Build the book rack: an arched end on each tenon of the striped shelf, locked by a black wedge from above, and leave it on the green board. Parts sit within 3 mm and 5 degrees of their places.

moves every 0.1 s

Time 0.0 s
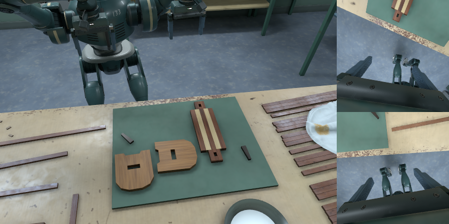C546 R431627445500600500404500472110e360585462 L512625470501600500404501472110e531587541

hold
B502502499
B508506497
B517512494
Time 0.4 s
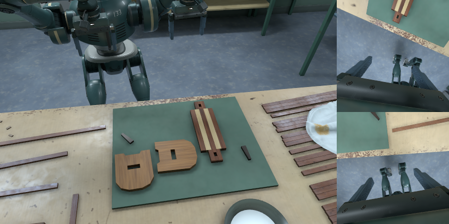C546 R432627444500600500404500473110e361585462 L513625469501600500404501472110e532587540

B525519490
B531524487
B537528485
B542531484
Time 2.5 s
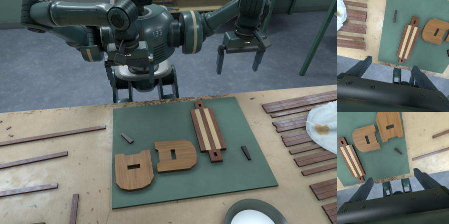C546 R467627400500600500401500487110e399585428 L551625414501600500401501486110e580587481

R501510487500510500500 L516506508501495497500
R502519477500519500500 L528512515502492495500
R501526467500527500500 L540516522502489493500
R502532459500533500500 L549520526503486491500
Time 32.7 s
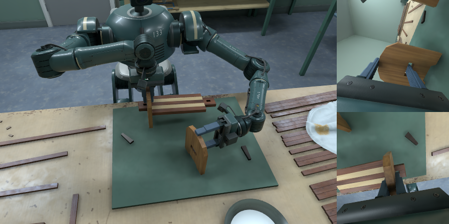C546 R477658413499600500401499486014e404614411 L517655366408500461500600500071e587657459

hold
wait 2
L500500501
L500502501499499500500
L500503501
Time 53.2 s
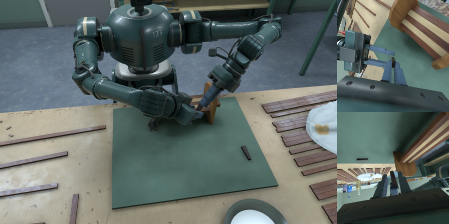C546 R518647388560564548438499578028e431630410 L523641391441576471559565548008e593617469

R498497498 L501498502500499500500
R494493495 L503494504502498500500
R488487491 L508486509505493498500
R482481486 L514477517510485497500
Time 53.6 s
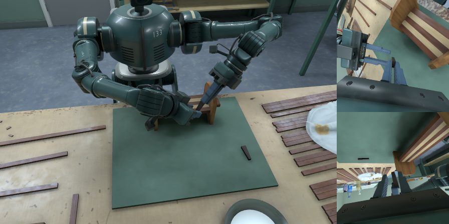C546 R516644385560565548438499578028e431628410 L525638393444577470557562554008e593615471

R481480485 L519474528516478496500e500481517
R487485490 L524478537521472494500
R493493494 L527488543524469493500
R497498497 L530500547525468493500
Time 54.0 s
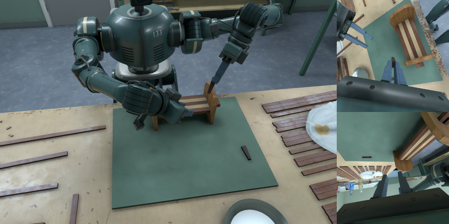C546 R509638381560564548438499578028e433623411 L535629408462589475532538587008e593609480

L528514543523469494500
L522527534521472494500
R500500500 L513537522518478495500
R500500500 L504542510513484497500e503507502
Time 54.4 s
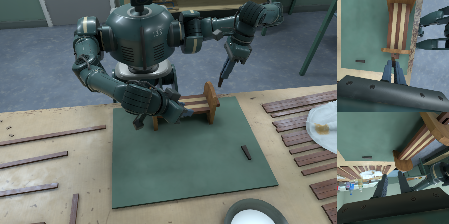C546 R509638380560564548438499578028e433623411 L544639423477597491495508600008e596612486

L498539503508490498500
L494530500503495499500
L493520499501498499500
L495512499
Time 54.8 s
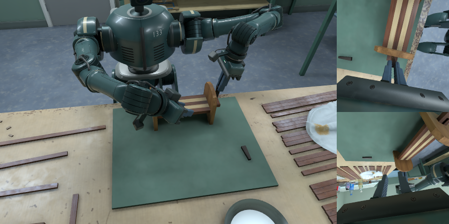C546 R509638381560565548438499578028e433623411 L542653423479598496484500599008e597614485

L497506499
hold
hold
hold
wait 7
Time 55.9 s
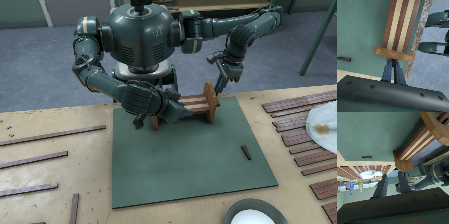C546 R509638381560564548438499578028e433623411 L542654423479598496485500599008e597614484

L498501500
L497502499
L496502499
L497502499
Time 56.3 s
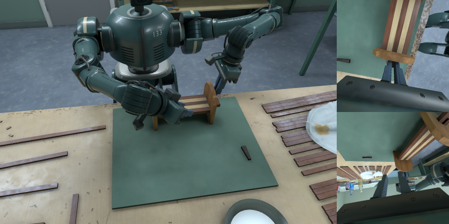C546 R509638380560564548438499578028e433623411 L540655423480598497485500599008e596614483

L498503500
L500504500500500501500
L500505500
L500505500
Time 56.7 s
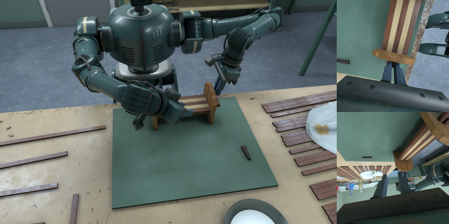C546 R509638381560564548438499578028e433623411 L540656423479598496485500599008e597614484

L500500500
hold
hold
hold
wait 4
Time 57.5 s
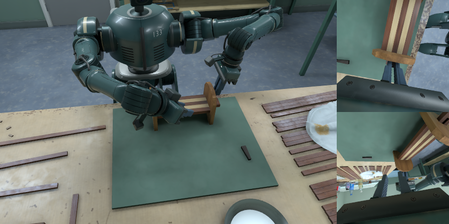C546 R509638381560564548438499578028e433623411 L540656423479598497485500599008e596614483

L500500501500501499500
L500501501
hold
L500501501
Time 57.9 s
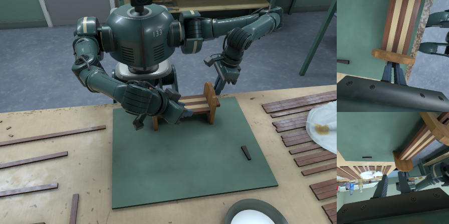C546 R509638381560564548438499578028e433623411 L540656423480598497485500599008e596614483

L500502501
L500503501
L500504500
L500504499
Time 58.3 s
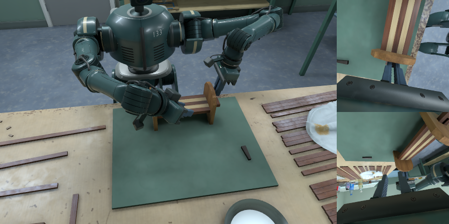C546 R509638381560564548438499578028e433623411 L540657423480598497485500599008e597615484

L500503499
hold
hold
L500507500
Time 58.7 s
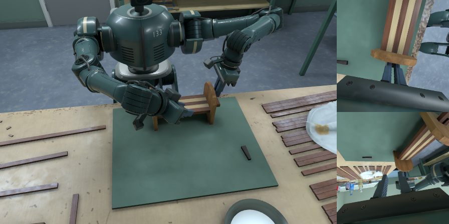C546 R509638381560564548438499578028e433623411 L540658423480598497485500599008e597615483

L499514500500499500500
L499515500
L499514500
L499515500500500500500
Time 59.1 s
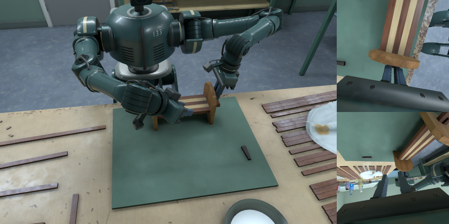C546 R509637381560564548438499578028e433623411 L540663423480598496485501599008e597616483

L499514500
L499510500
hold
hold
L500507500
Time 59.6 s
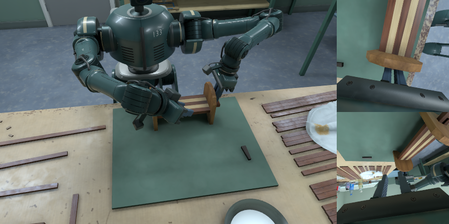C546 R509638381560564548438499578028e433623411 L539665423480598496485501599008e597617483

L500508500
hold
hold
L499503500
L499500500
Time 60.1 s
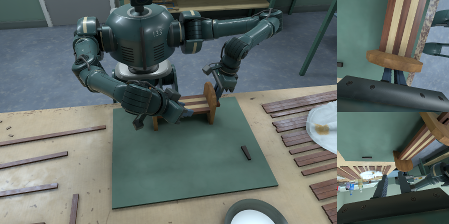C546 R509638381560564548438499578028e433623411 L539665423480598496485501599008e597617483

hold
hold
L500499500500500500532
hold
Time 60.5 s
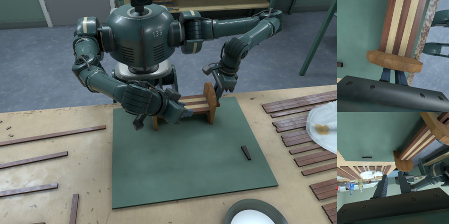C546 R509638380560564548438499578028e433623411 L539665423480598496485501599016e597617483

L500500500
hold
hold
hold
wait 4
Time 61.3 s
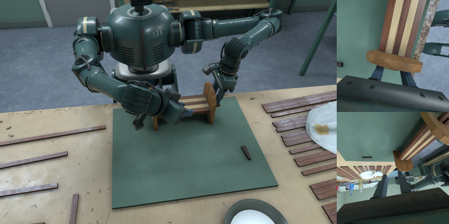C546 R509638381560564548438499578028e433623411 L539665423480598496485501599040e597617483

R500497503503505502538 L501496500500500500526
R501493506507510505500 L503490500
R501488511514519509500 L508481499500501500500
R502485516520527514500 L513476497500504500500
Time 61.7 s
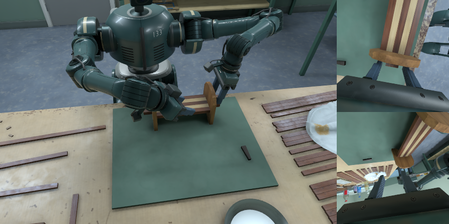C546 R510636382561564546447490584045e427623410 L540662423480598496485501599055e597617484

R501485519524533517500 L516480488499512499500
R502486521526536518500 L519489477498521497500e493490485
R501490521527538518500 L519503465498530496500e489489474
R501492521527539519500 L519513455497537495500e486493465
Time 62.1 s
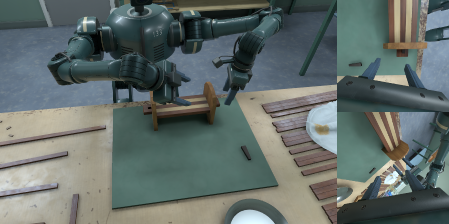C546 R511629392567566535509446584066e414618409 L549655413482598500515503599066e595613478

R501493521528538519500 L518519450496541495500e483498460
R501492522527537518500 L518520448496543494500e480501459
R500492520525534517500 L518520448496543494500e477504457
R500492518522530515500 L518520448495542495500e476506460
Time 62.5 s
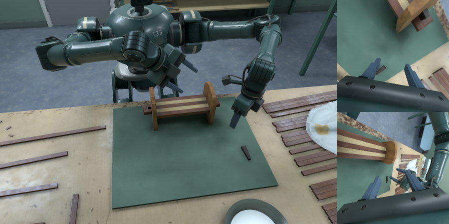C546 R511625401565572525562431538066e409607413 L557664391491600504571504570066e586613459

R500494512516522511500 L517522451495540495500
R500496508510513507500 L515523457496535495500
R500499503505506503500 L510522469497525496500
R500500501 L506520480498516497500
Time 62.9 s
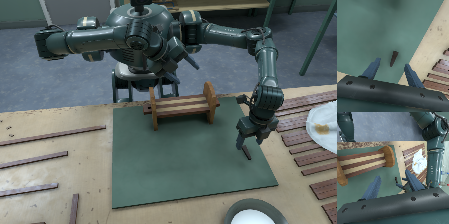C546 R511623405562575523575435511066e409602415 L563672374498600502595501530066e576618446

L503515490498508499500
L501510497
hold
hold
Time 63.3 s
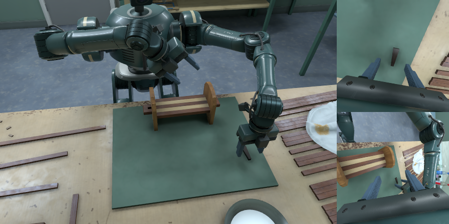C546 R511624405562575523575435510066e409602415 L564678370499600500598501520066e575620444

hold
hold
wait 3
L501506500500500499460
L501511501500499499460
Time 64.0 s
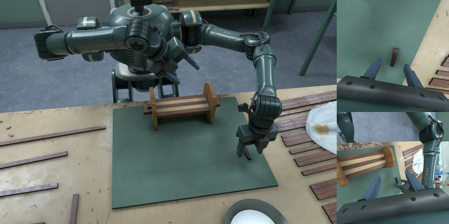C546 R511624405562575523575435510066e409602415 L564679370500600500598500520057e575621444

L500513501500499500460
L500510500500500500460
L500505500500500500460
L500502500500500500465
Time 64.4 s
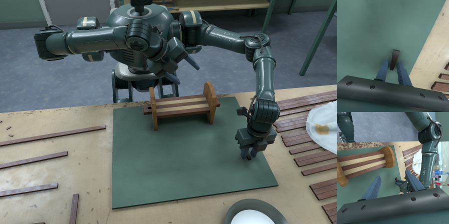C546 R511624405562575523575435510066e409602415 L564683370500600500598500521021e576622444

hold
hold
hold
hold
L500495500
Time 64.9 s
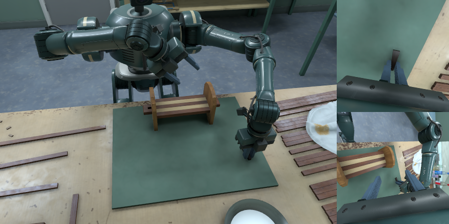C546 R511624405562575523575435510066e409602415 L564683371500600500598500521011e576622444

L499488501
L495478503502496502500
L490471508504491505500
L480467517506483510500
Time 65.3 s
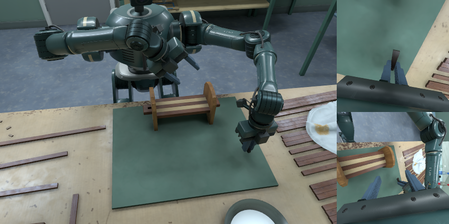C546 R511624405562575523575435510066e409602415 L561672373495600504595504530011e575619445

L471464526509475514500
L464464532512469518500
L459465534514466520500e515492520
L457465534515464521500e519495526
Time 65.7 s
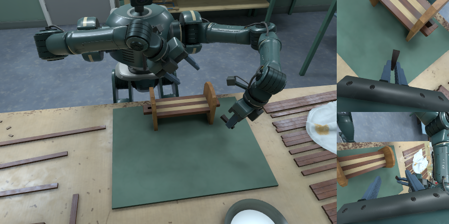C546 R511624405562575523575435510066e409602415 L545657387465593511567517572011e581615452

L458465533515464521500e521497529
L458464533515463522500
L459464532514464521500
L462466529513467519500
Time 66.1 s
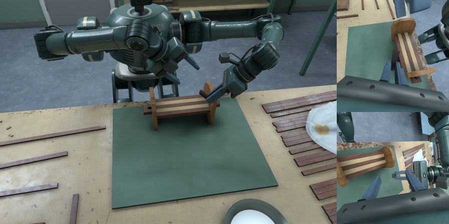C546 R511624405562575523575435510066e409602415 L527641401434575501515512598011e590615466

L468470524512471517500
L478479516509479513500
L486487510505487508500
L493494504502495504500
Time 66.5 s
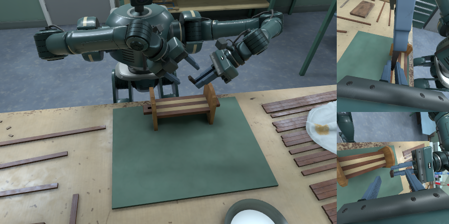C546 R511624405562575523575435510066e409602415 L518633408424565489486501599011e595616477

L498498501
hold
L500501500500500500500
hold
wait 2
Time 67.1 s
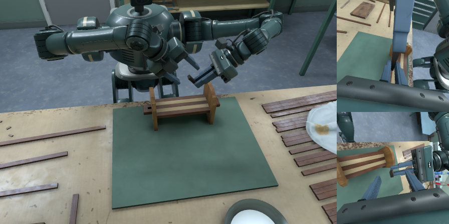C546 R511624405562575523575435510066e409602415 L518633408424564489486500599011e595616477

R503506499499501501460
R506511498498501502460
R507511500499500502460
R506509501500500501460
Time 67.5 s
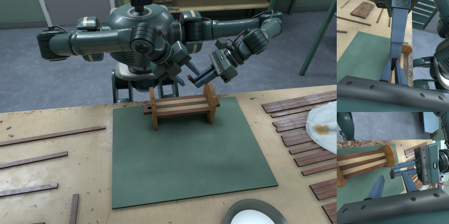C546 R513627405560577522577437511043e411602415 L518633408424564489486500599011e595616477

R503505501500500500460
R501502501500500500461
hold
hold
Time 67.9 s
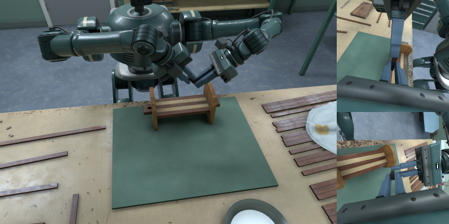C546 R514628405560577522577437510009e411602415 L518633408424564489486500599011e595616477

hold
hold
L500500500500500500517
hold
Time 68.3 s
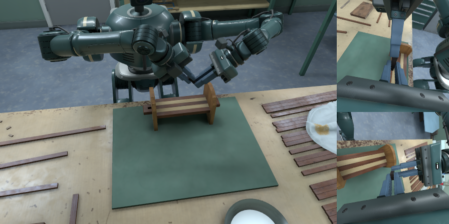C546 R514628405560577522577437510008e411602415 L518633408424564489486500599012e595616477

hold
hold
hold
hold
R498499499501502500500 L503497500
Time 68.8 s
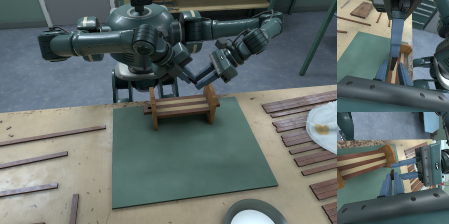C546 R514628405561577522577437510008e411602415 L518633408424564489486500599028e595616477

R494497499502505501500 L508493501
R486496501504512505500 L515487503
R475497502508523509500 L522481504
R464499504511533513500e471470522 L523480503
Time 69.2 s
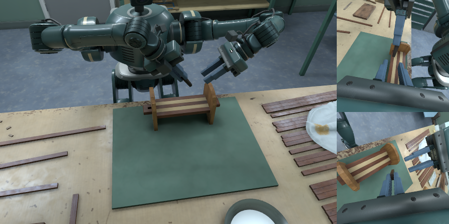C546 R506627406558581513581444484008e405598418 L526626409424564489486500599028e596616479

R455503507514540516500e469466529 L517485502
R448505508515543517500 L510492502
R444506509516544517500 L504497501
R447513508516543517500
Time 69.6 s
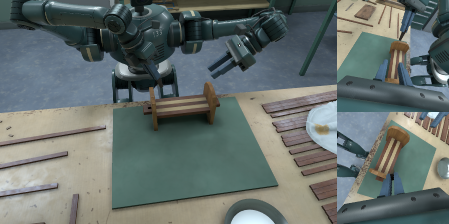C546 R486629409543590501566470431008e391584431 L530623410424564489486500599028e596616480

R456524507514540516500
R470536504512535514500
R485544502510527510500
R497544501507519507500
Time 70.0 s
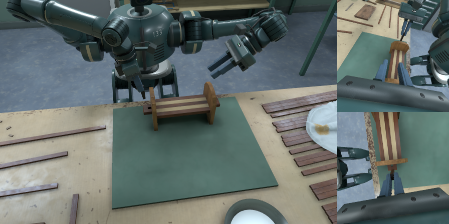C546 R472643412525597501525495403008e389580437 L529623410424564489486500599028e596616480

R505535502503510504500
R507523502501504502500
R506513501
R504507500
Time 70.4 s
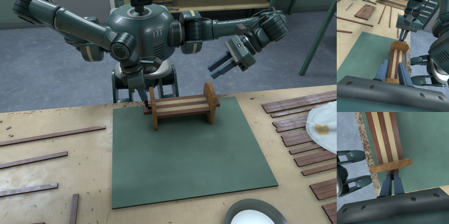C546 R474655412521598502515499401008e394581434 L529623409424564489486500599028e596616480

hold
hold
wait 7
R501500500
R503501501501501500500
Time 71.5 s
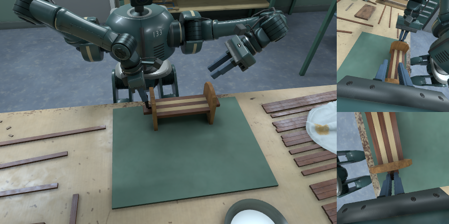C546 R475655412521598502516499401008e395581434 L529623409424564489486500599028e596616480

R504501502
R504501501
R504501501500501500500
R502503501
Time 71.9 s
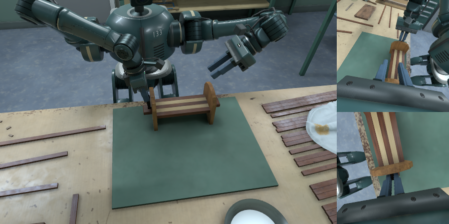C546 R476656413521598503514500401008e397581433 L529623409424564489486500599028e596616480

R501504500
R500505500
R500505500
R500505500
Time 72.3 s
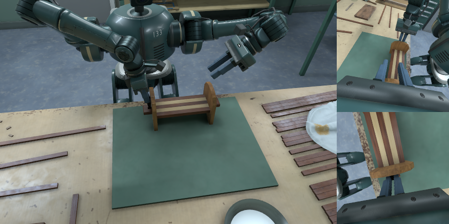C546 R477657413521598503514500401008e397581433 L529623409424564489486500599028e596616480

R500504500
R500502500
hold
hold
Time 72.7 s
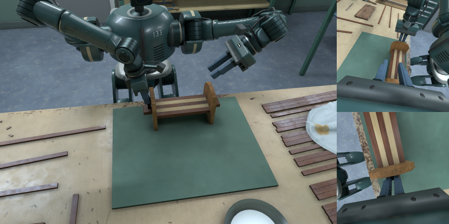C546 R477659413521598503514500401008e397581432 L529623409424564489486500599028e596616480

R500507500
R501513500
R501515500
R501516500501499500500
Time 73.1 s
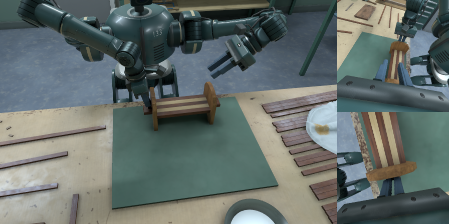C546 R477663413521598503514500401008e398582431 L529623410424564489486500599028e596616480

R500515500
R500512500
R500508500
hold
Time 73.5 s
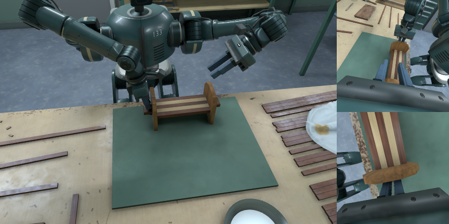C546 R477665413522598504515500401008e399583430 L529623410424564489486500599028e596616480

hold
R500506500
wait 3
R499502500
R499499500
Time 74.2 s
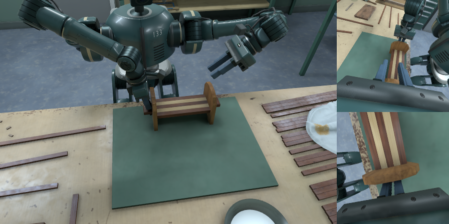C546 R477666413521598504515500401008e399584430 L529623410424564489486500599028e596616480

hold
hold
R500499500500500501532
hold
hold
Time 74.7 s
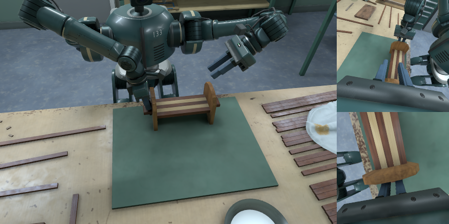C546 R477665413521598504515501401013e399583430 L529623409424564489486500599028e596616480

hold
L500500500
hold
hold
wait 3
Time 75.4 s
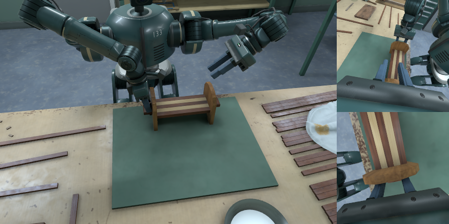C546 R477665413520598504515501401040e399583430 L529623409424564489486500599028e596616480

R498494500
R495486500
R489473498
R484461497
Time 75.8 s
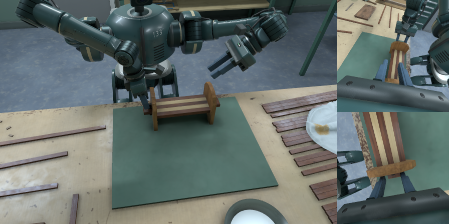C546 R475659412520598504515501401040e396582432 L529623409424564489486500599028e596616480

R480453497
R478454497e478492519
R482465497
R489479498
